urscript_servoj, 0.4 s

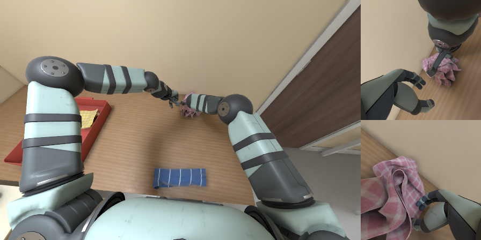R joints 101 -14 26 57 45 -5 19, 643 -71 15, 1 0 -100, 89 -45 1, 28, tips 12 19 105, 20 59 105, 5 59 105, -8 34 55. L joints 120 21 48 96 36 7 -33, 584 85 134, 0 -1 -100, -95 31 0, 35, tips 13 -15 104, 20 -63 105, 5 -63 105, -8 -34 55. Torso joints 715. Base. Head 5 55. Camera 128 7 637, 57 5 -82, 9 -100 0
servoj([1.7565, -0.2513, 0.4517, 0.9951, 0.7903, -0.0790, 0.3332]) # right
rq_move(167) # right
set_thumb([0.012, 0.019, 0.105]) # right
set_index([0.020, 0.059, 0.105]) # right
set_middle([0.005, 0.059, 0.105]) # right
set_ring([-0.008, 0.034, 0.055]) # right
servoj([2.0867, 0.3611, 0.8407, 1.6694, 0.6245, 0.1150, -0.5707]) # left
rq_move(146) # left
set_thumb([0.013, -0.015, 0.104]) # left
set_index([0.020, -0.063, 0.105]) # left
set_middle([0.005, -0.063, 0.105]) # left
set_ring([-0.008, -0.034, 0.055]) # left
set_torso([0.715])
set_base([0.000, 0.000, 0.0000])
set_head([0.0878, 0.9606])

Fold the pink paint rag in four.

servoj([1.7490, -0.2513, 0.4486, 0.9902, 0.7875, -0.0768, 0.3329]) # right
rq_move(166) # right
set_ring([-0.009, 0.034, 0.055]) # right
set_thumb([0.013, -0.016, 0.104]) # left
